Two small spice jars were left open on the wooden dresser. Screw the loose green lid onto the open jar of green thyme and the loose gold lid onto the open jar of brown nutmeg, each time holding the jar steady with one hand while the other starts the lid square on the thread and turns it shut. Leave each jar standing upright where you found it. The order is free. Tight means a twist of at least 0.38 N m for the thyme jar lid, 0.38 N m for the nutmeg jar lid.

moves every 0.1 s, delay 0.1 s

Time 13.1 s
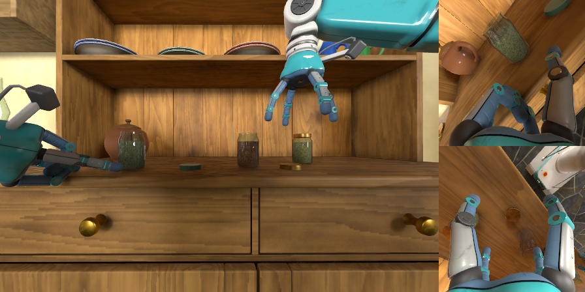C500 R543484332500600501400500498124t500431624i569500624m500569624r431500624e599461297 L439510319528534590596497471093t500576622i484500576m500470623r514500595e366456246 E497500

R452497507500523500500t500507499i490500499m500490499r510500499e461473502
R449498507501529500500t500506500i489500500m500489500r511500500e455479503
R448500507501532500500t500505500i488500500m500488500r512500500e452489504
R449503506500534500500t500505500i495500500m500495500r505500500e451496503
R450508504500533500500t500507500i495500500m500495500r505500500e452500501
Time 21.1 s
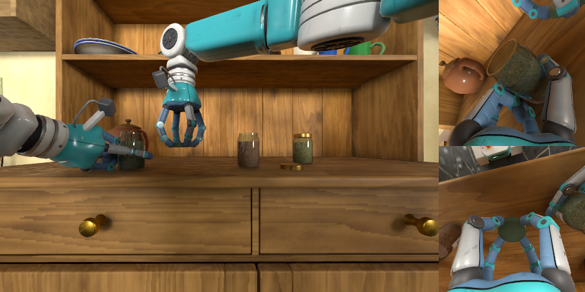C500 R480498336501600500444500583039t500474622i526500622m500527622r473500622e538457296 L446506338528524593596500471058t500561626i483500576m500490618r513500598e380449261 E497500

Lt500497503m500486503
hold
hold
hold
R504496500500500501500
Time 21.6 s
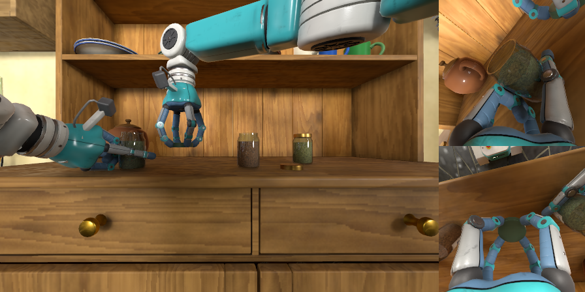C500 R480498336501600500444500583039t500474622i526500622m500527622r473500622e538457296 L446506338528524593596500471082t500569626i483500576m500473622r512500598e380449261 E497500

R509492500
R513487501 L498503496
R514481501 L496503492
R513477500 L493502485
R511476499 L491501480
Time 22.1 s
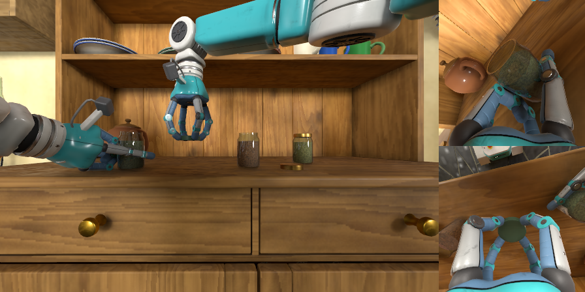C500 R486492337500600500444500583039t500474622i526500622m500527622r473500622e544453296 L445506336528523593596500471084t500569626i483500576m500472622r512500598e378449259 E497500

R508479500 L491499477
R505484500 L492498475
R502491499 L494496477500500500500
L495495482t500508496m500498500e494497488
L497495490t500515491e499495493
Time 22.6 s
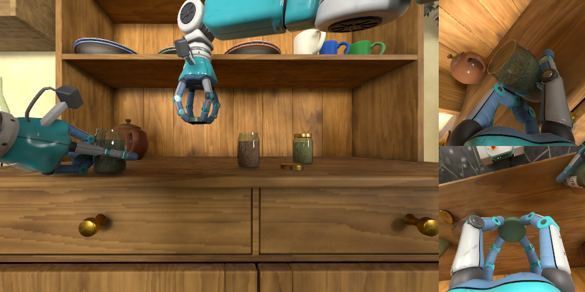C500 R489484337500600500444500583039t500474622i526500622m500527622r473500622e545450296 L441506325528524593596500471084t500569626i483500576m500472622r512500598e373449252 E497500

Le500498498
L500499499
Lt500499501m500500501
Lt500495503m500500501
hold
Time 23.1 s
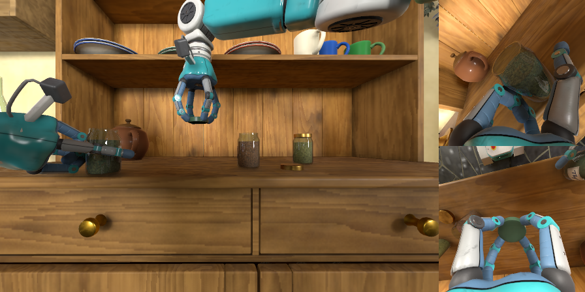C500 R489485337500600500444500583039t500474622i526500622m500527622r473500622e545450296 L441505323528524593596500471100t500583618i483500576m500470622r511500598e372448250 E497500

Lt500484505m500509502
Lt500476506m500513499
Lt500476505m500514498
Lt500478501m500516495
Lt500476499m500515495
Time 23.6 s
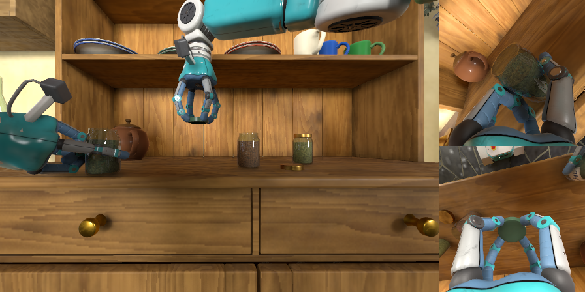C500 R489485337500600500444500583039t500474622i526500622m500527622r473500622e545450296 L441505323528524593596500471066t500561625i483500576m500482622r512500598e372448251 E497500

Lt500471498m500514495
Lt500464497m500514495
Lt500461496m500512495
hold
Lm500510494
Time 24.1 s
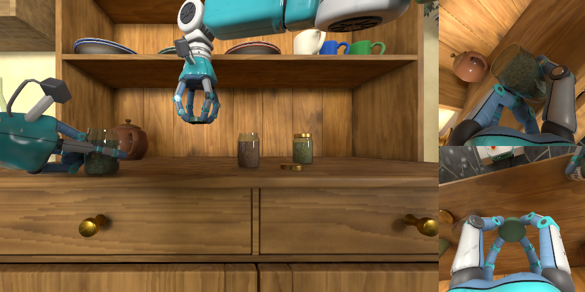C500 R489485337500600500444500583039t500474622i526500622m500527622r473500622e545450296 L441505323528524593596499472046t500558624i483500576m500499617r512500597e372448250 E497500

hold
hold
L501497501500502500500m500507495
L502495504500504500500m500511491
L505493508501507500500m500514488
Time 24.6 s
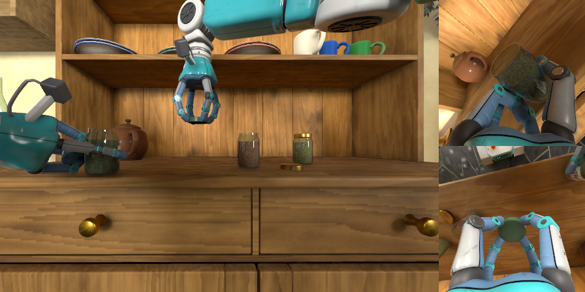C500 R489485337500600500444500583039t500474622i526500622m500527622r473500622e545450296 L441505323529524593595499470044t500557624i483500576m500499617r512500597e372448250 E497500

L509494510501510500500m500516486
L514496511500513500500
R499499499 L519497510500515500500t500464496m500516486
R498499496 L525498507500517500500
R495499493 L530498504500517500500
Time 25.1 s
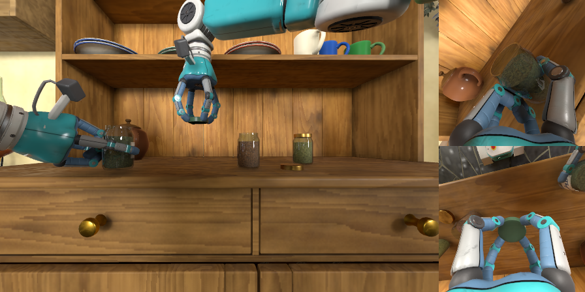C500 R489485337500600500444500583039t500474622i526500622m500527622r473500622e545450296 L447503329547524585588500452043t500556624i483500576m500500617r512500597e372449251 E497500

R492498490 L533498502500516500500
R490499486 L534498501500516499500
R488499484e496496497 L532499501500514499500
R488499485e495496496 L528500500500512500500e511506516
R491498488e496498497 L522501499501509500500e510504514
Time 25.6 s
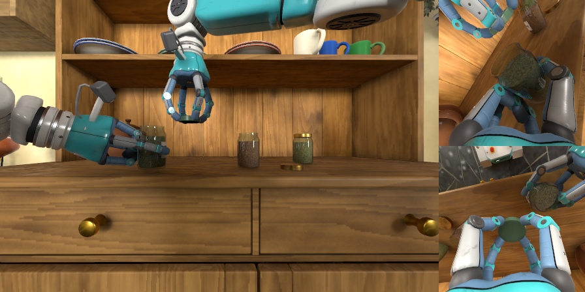C500 R483485331500600500444500583039t500474622i526500622m500527622r473500622e543448294 L467503330571524566568499427042t500556625i483500576m500500617r512500597e378452261 E497500

R495499492e497499499 L515503499501505500500e507504511
R497499496 L507502499500502500500e503503505
Le500501501
hold
hold
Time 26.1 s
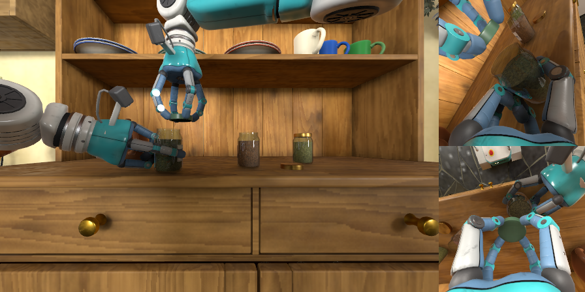C500 R481485328500600500444500583039t500474622i526500622m500527622r473500622e542448294 L473505330576524561562500422042t500556625i483500576m500500617r512500597e380454264 E497500

R496500494
R491501489
R489503487
R491506489
R495509493499500500500
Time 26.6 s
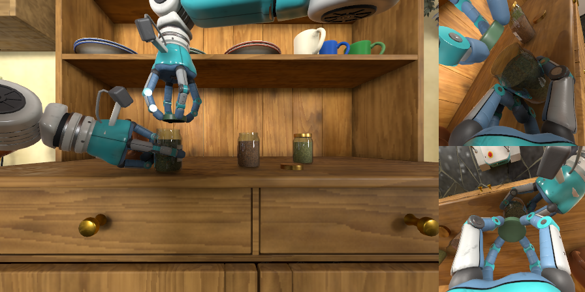C500 R478486325500600500444499583039t500474622i526500622m500527622r473500622e541448293 L472505330576524561563500422042t500556625i483500576m500500617r512500597e380454264 E497500

R498509496
R499507498
R500505499
R500504499
R500503499500501500500
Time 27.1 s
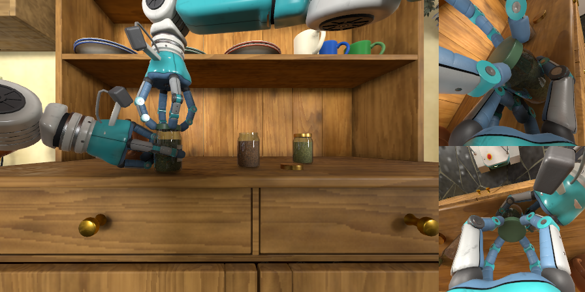C500 R476491323500600499444500583039t500474622i526500622m500527622r473500622e541450294 L472505330576524561562500422042t500556625i483500576m500500617r512500597e380454264 E497500

R500502499500506500500
R500501499500512499500
R500501499500521499500t500533479i456499466m499456468r544499466
R500501498500528500500i456499466m499456468r544499466
R500501498500534500500i456499466m499456468r544499466e501495498
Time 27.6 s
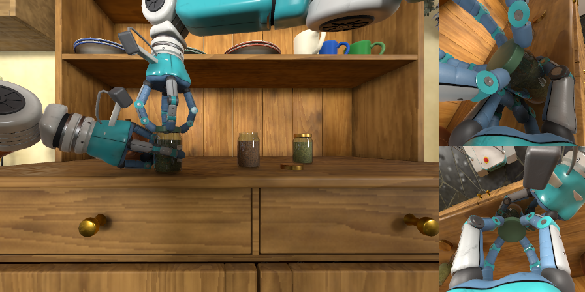C500 R476491323500600500461500592039t500474622i526500622m500527622r473500622e541451294 L472505330576524561562500422042t500556624i483500576m500500617r512500597e380454264 E497500

R500502499500539499500i456499466m499456468r544499466
R500502499500540499500i456499466m499456468r544499466
R500502499500540500500i456499466m499456468r544499466
R500502499500541500500i456499466m499456468r544499465
R500502499500540500500i456499466m499456468r544499465e500496498
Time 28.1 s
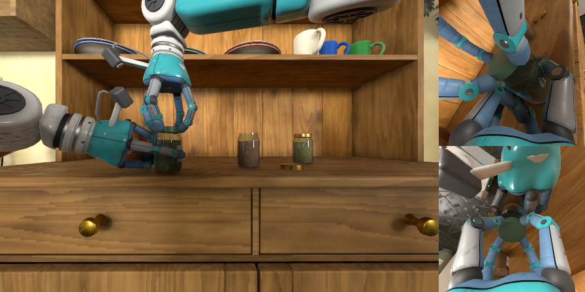C500 R476491323499600500536500593039t500474622i526500622m500527622r473500622e541448293 L472505330576524561562500422042t500556624i483500576m500500617r512500597e380454264 E497500

R500503499499539499500i456499466m499456468r544499465
R500503499499538499500i456499466m499456468r544499465
R500503499500533499500i456499467m499456468r544499466
R500502499500527500500i456499467m499456468r544499466e500496498
R500502499500521500500i456499467m499456468r544499466 L499497499500500500500
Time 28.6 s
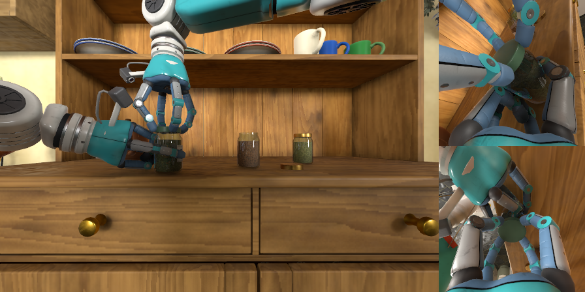C500 R476491323500600500583500556039t500474622i526500622m500527622r473500622e541446292 L473505330576524560562500422042t500556624i483500576m500500617r512500598e380454264 E497500

R501503499500515499500i456499467m499456468r544499466
R501502499500509499500i456499467m499456468r544499466 L499498500
Ri456499467m499456468r544499466
Ri456499467m499456468r544499466
Ri456499467m499456468r544499466
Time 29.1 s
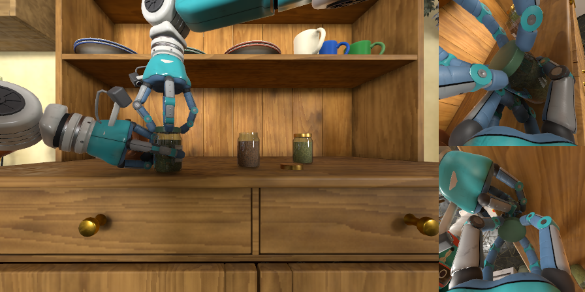C500 R476492323499600500593500537039t500474622i526500622m500527622r474500622e541445292 L473505330577524559561500421042t500555624i483500576m500500617r511500599e379455264 E497500

Rt500526486i464499478m499464479r537499477
R500501499t500510496i486499495m500486495r515499495
R500499499t500499500i500500501m500500501r499500500 L499498500
Rt500498500i502500500m500502500r498500500
R501498499t500497500i502500500m500502500r497500500
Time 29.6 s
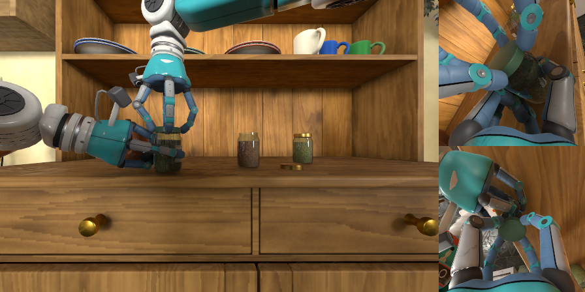C500 R476491323500600500593500537042t500473622i528500622m500528622r473500622e541445291 L472505330577524559561500421043t500556624i483500576m500500617r511500598e379455264 E497500

R504490499t500496500i503500499m500503499r496500500
R508479500t500486501i513500500m500513500r487500501
R518470502t500481501i517500500m500515501r485500501
R528466503500497500500t500486501i514500501m500512501
R538470505500486500500t500495500i507500500
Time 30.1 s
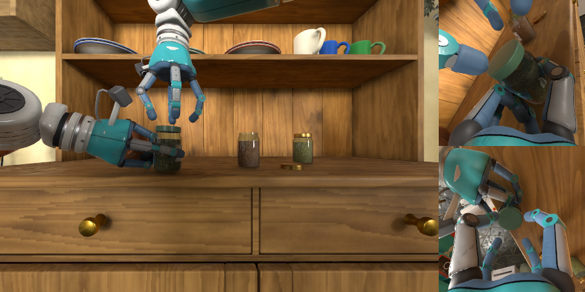C500 R480484323500600500594500535065t500460623i539500623m500538623r462500623e543442291 L472504330576524560562500422042t500555624i483500576m500500617r512500598e380454264 E497500

R543478506500474500500i501500500e538490504 L500498499
R542488507499465500500t500501500e538496505 L497496500500498500500
R538494507499460500500m500501500e535502506 L492494502500496500500
R535498506499458500500e532506506 L486495504500494500500
R532501505500457500500e530508506 L482496506500492500500
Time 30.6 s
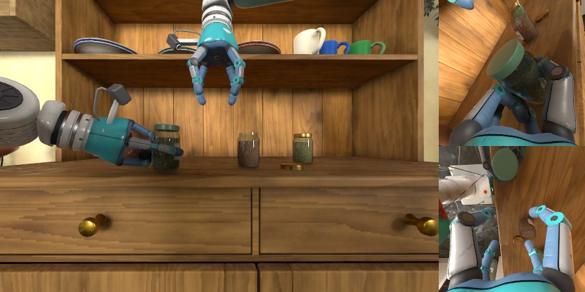C500 R501474327500600500565500576076t500455623i545500623m500544623r456500623e563438293 L471504331574524563564500424042t500555624i483500576m500500617r512500598e380453263 E497500

R530503505500458500500e528509505 L478497507500490500500
R530503505500458500500e526509504 L475498507500488500500
R530505505500457500500e526510503 L473499508500488500500
R530507506499457500500 L474499508500488500500
R532511506499458500500 L477500507500489500500
